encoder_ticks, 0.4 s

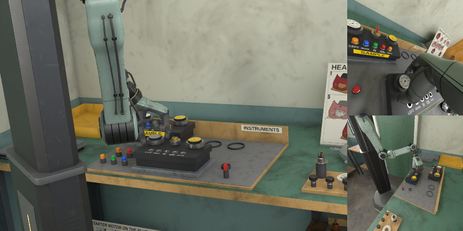R joints -65 8 96 -35 -91 66, 387 402 103, 0 -1 -100, 100 -10 0, 44, tips 19 13 149, 19 99 150, 8 53 89, -13 49 79. Torso joints 815. Base. Camera -476 -1279 747, 47 83 -29, 85 -51 -9
1306,2145,3143,1654,1012,2795,44,19,13,149,19,99,150,8,53,89,-13,49,79,815,0,0,2048

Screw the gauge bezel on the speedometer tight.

1386,2067,3236,1827,1204,2409,44,19,12,149,19,100,150,8,53,89,-13,49,80,815,0,0,2048
